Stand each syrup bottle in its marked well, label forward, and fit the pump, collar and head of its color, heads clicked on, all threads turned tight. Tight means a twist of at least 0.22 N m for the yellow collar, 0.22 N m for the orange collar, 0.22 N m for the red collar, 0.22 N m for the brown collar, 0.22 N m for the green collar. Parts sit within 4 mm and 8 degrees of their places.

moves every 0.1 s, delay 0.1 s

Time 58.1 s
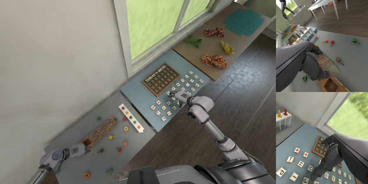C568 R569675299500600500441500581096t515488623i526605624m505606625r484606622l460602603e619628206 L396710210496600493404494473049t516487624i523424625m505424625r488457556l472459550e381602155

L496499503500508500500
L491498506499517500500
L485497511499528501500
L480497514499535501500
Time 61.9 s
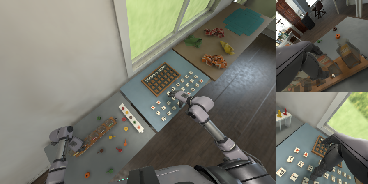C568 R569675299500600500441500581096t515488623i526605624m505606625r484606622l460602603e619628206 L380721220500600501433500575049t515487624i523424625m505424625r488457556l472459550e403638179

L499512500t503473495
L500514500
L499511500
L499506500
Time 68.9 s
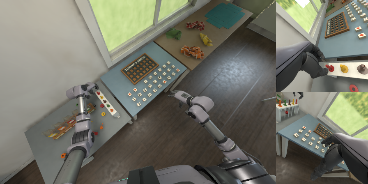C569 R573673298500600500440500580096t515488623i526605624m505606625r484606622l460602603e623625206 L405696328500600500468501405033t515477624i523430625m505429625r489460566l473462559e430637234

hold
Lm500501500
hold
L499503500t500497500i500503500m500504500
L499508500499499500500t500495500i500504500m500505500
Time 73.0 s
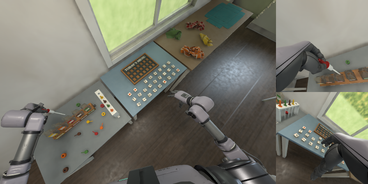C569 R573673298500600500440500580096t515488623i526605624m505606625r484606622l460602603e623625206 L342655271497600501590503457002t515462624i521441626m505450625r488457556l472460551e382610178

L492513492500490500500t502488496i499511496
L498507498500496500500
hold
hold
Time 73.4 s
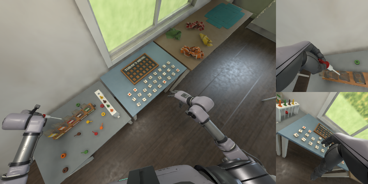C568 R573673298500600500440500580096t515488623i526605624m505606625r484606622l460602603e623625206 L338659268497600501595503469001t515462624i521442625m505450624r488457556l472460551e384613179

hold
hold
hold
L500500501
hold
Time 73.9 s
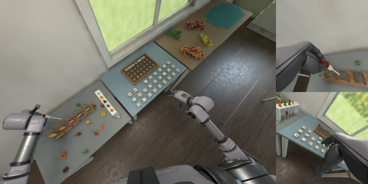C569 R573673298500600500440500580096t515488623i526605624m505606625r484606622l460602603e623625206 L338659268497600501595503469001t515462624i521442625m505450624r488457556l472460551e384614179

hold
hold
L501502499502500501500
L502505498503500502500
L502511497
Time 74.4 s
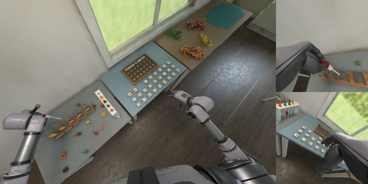C569 R573673298500600500440500580096t515488623i526605624m505606625r484606622l460602603e623625206 L338660268496600502595505469001t515462624i521442625m505450624r488457556l472460551e384614178

L501517498502500500500
L500523500
L500529500
L501535500
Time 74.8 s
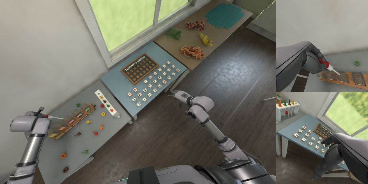C568 R573673298500600500440500580096t515488623i526605624m505606625r484606622l460602603e623625206 L338667267495600505595506469001t515462624i521442625m505450624r488457556l472460551e390620178

L501539500
L500543500
L500542500500500501500i499512495m500500501
L500541500
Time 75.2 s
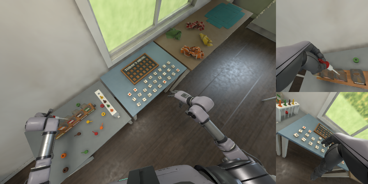C569 R573673298500600500440500580096t515488623i526605624m505606625r484606622l460602603e623625206 L338683268496600504595506469001t515462624i521442625m505450624r488457556l472460551e400631183

L500538500
L500533500
L500526500
L500519500
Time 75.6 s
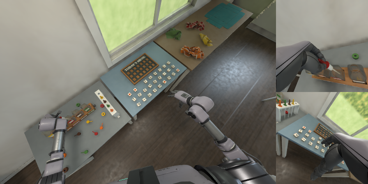C569 R573673298500600500440500580096t515488623i526605624m505606625r484606622l460602603e623625206 L338698267495600504595506469001t515462624i521442625m505450625r488457556l472460551e406636188

L500513500
L500506500
hold
hold
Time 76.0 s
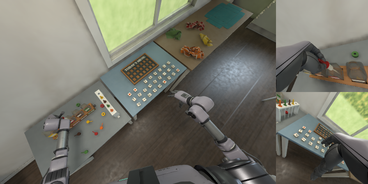C569 R573673298500600500440500580096t515488623i526605624m505606625r484606622l460602603e623625206 L338703268495600504595506469001t515462624i521442625m505450625r488457556l472460551e408637190

hold
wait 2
L500501499
hold
hold
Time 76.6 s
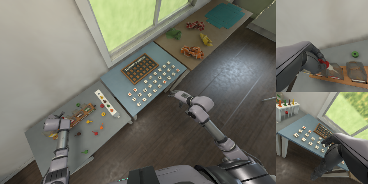C568 R573673298500600500440500580096t515488623i526605624m505606625r484606622l460602603e623625206 L338703267495600504595507469001t515462624i521442625m505450625r488457556l472460551e408637190

L500501500500499500500t501494498i499506498
Lt501500500i500501500
L500500500t500501500i500499500m500499500
L500500500500501500500
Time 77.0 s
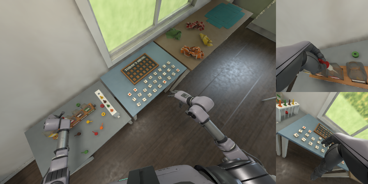C568 R573673298500600500440500580096t515488623i526605624m505606625r484606622l460602603e623625206 L338703267495600505595507470003t516463624i522440626m505450625r488457556l472460551e408638190

L500499500t500501500i500499500m500498500
L500497500m500497501
L500493500t500505500i500496500m500493501r500500501
L500486500t500508500i501491499m500486500r500502505l500501504
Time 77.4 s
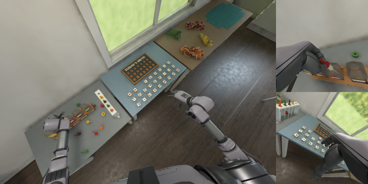C569 R573673298500600500440500580096t515488623i526605624m505606625r484606622l460602603e623625206 L338702267495600505595507469008t515465624i522439626m505446626r488457556l472460551e407637189

L501471500500501500500t500511500i501489499m500484499r500501505l501502505
L505459502500504500500t500509500i501492500m500487500r500501505l501502506
L522463507499512499500m500494500r500501505l500501504
L542475514499521499500i500500501r500501505l500500503
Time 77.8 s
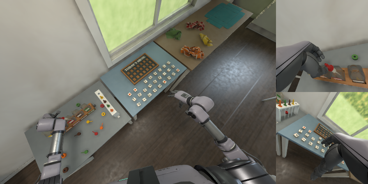C569 R573673298500600500440500580096t515488623i526605624m505606625r484606622l460602603e623625206 L342688268495600505592507462032t515476624i523428625m505430625r489459562l473463558e402633182

L558489518499528499500i500502500
L565497521499531498500
L566502521499531498500
L567503522499531499500
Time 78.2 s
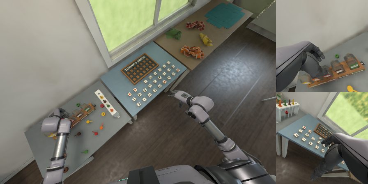C569 R573673298500600500440500580096t515488623i526605624m505606625r484606622l460602603e623625206 L367685276498600504570504428032t515477624i523430625m505430625r489460566l473462559e409637178

L567504521499530499500
L567503522499530499500
L567503522499531499500
L568504523499531500500
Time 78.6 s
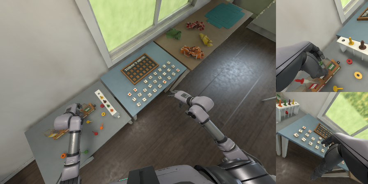C569 R573673298500600500440500580096t515488623i526605624m505606625r484606622l460602603e623625206 L394687285500600503534503406032t515477624i523430625m505430625r489460566l473462559e425645183

L568504523499531500500
L567506522498531500500
L566511522498531500500
L560517520499529499500
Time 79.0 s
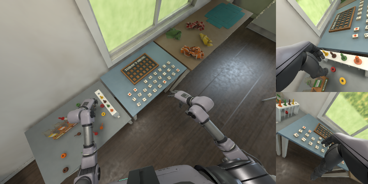C569 R573673298500600500440500580096t515488623i526605624m505606625r484606622l460602603e623625206 L421689293499600500491500400032t515477624i523430625m505430625r489460566l473462559e445650194

L542519514500522499500
L521518507500514500500
L505511502
L501504500
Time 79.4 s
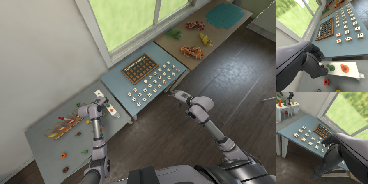C568 R573673298500600500440500580096t515488623i526605624m505606625r484606622l460602603e623625206 L432696297499600500469500405032t515477624i523430625m505430625r489460566l473462559e452651200

L500500500500500499500
hold
hold
L500506500t500499500i500501500m500501500
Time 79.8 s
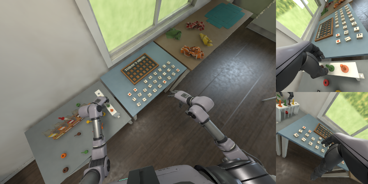C569 R573673298500600500440500580096t515488623i526605624m505606625r484606622l460602603e623625206 L433696297500600500469500405032t515477624i523430625m505430625r489460566l473462559e451651200

L499511500t500496500i500504500m500505500
L499516500i500504500
L499517501t500496500i500504500m500505500
L500519500t500497500i500504500m500505500
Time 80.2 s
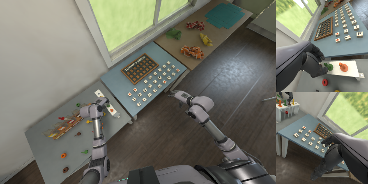C569 R573673298500600500440500580096t515488623i526605624m505606625r484606622l460602603e623625206 L432702298500600500469500405024t515473624i522434625m505435625r489460566l473462559e451651200

L500518500t500497500i500504500m500505500
L500515500t500497500i500505500m500505500
L500511500t500496500i500505500m500505500
Li500505500m500505500
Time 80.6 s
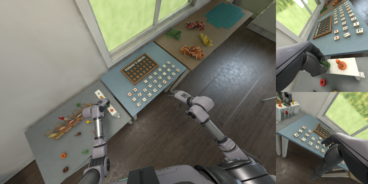C569 R573673298500600500440500580096t515488623i526605624m505606625r484606622l460602603e623625206 L432708298500600500469500405014t515469624i522439625m505441625r489460566l473462559e451650201

Lt500496500i500505500m500505500
L500500500t500496500i500505500m500505500
Lt499496500i500505500m500505500
Lt500499499i500502499m500501499
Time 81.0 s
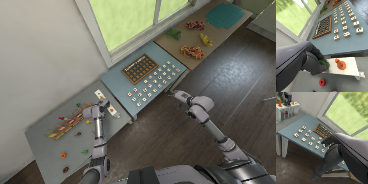C569 R573673298500600500440500580096t515488623i526605624m505606625r484606622l460602603e623625206 L432708297500600500469500405006t515466625i521444626m505447626r489460566l473462559e451651201

L500499500t500494498i500503498m500501498r500500499l500500499
L500494500t501490497i500505498m500503498r500500497l500500497
L500485500
L500468500r500500497
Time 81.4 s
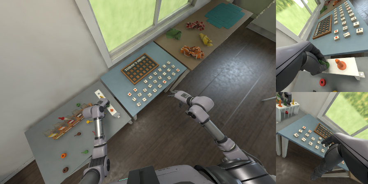C569 R573673298500600500440500580096t515488623i526605624m505606625r484606622l460602603e623625206 L432706297500600500469500405004t515464624i521443626m505448625r489460563l473462557e451651200

L500454500499500500500i499507498m500503499r500500497l500500498
L500442501t502491497i499508497l500500498
L500436501t502489497i499509497m500504498r500500497l500500498
L500434501t502488496l500499498
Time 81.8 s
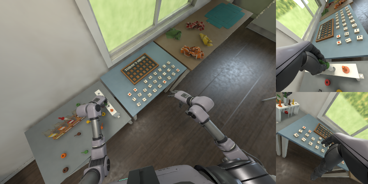C569 R573673298500600500440500580096t515488623i526605624m505606625r484606622l460602603e623625206 L432684297500600500469500405003t515464624i521444626m505449625r489460560l473462555e451650202

L498440500t502487496m500504498r500499497l500499498
L488448500i499509496l500499498
L475459500500500500500r500499498l500499498
L456471500i499510496r500499499
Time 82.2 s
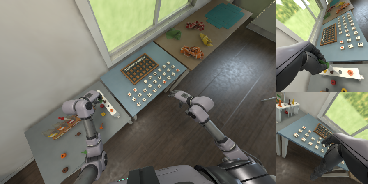C568 R573673298500600500440500580096t515488623i526605624m505606625r484606622l460602603e623625206 L428662297500600500469500405003t515464624i521444625m505449624r488459557l473461552e442649207

L442480500501501499500t502492498i499508498m500501500r500499499l500499499
L433487500t502491497m500502499r500499499
L432490500501500499500t502489497i499509497
L432492500t502488496m500503498
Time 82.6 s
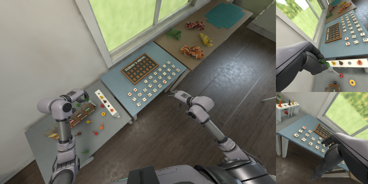C569 R573673298500600500440500580096t515488623i526605624m505606625r484606622l460602603e624625206 L403656297500600501468501405003t515464624i521444626m505449625r488457556l472460551e407637201

L432494500t502487496i499510496
L433500500502500500500
L440507500m500503499
L459512499
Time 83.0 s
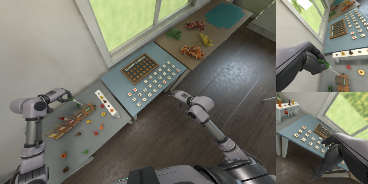C568 R573673298500600500440500580096t515488623i526605624m505606625r484606622l460602603e623625206 L376655297501600502469502405003t515464624i521444626m505449624r488457556l472460551e389621197

L480514500501499500500
L495510500
Lt501492498i499508497m500501500
Lt501492497
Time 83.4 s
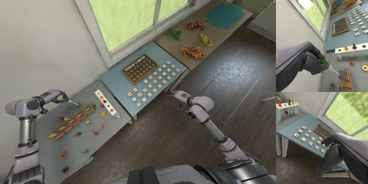C569 R573673298500600500440500580096t515488623i526605624m505606625r484606622l460602603e623625206 L370659297501600503469503405003t515464624i521444626m505449625r488457556l472460551e388621198

hold
L501501500t502491497
hold
hold
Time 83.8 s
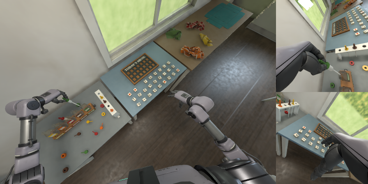C569 R573673298500600500440500580096t515488623i526605624m505606625r484606622l460602603e623625206 L371659297501600503469503405003t515465624i521444626m505449625r488457556l472460551e388621198

hold
L501500501
hold
hold
hold
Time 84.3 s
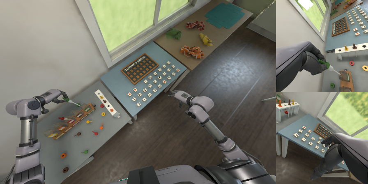C569 R573673298500600500440500580096t515488623i526605624m505606625r484606622l460602603e623625206 L371659298501600503469503405003t515465624i521444626m505449625r488457556l472460551e389621198

L499502499502501500500
L499505499503501499500
L499512498
L500518500501500499500
